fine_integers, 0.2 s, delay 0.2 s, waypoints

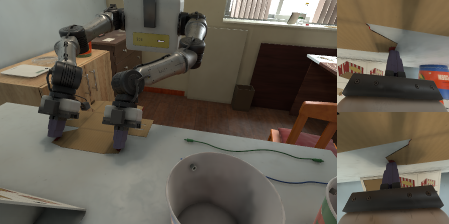R 799 -98 883, 58 -3 -82, 1 100 -2, 0. L 801 102 883, 58 2 -82, 1 100 3, 0. Base. Camera 1188 298 1250, -84 -14 -52, -19 98 5
79943,-9823,88314,21,25272,-347,0,80096,10207,88317,213,25271,358,0,0,0,0

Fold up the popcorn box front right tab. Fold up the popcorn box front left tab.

79851,-10580,89835,-125,25341,-407,76,79981,10159,88059,103,25358,368,0,0,58,2
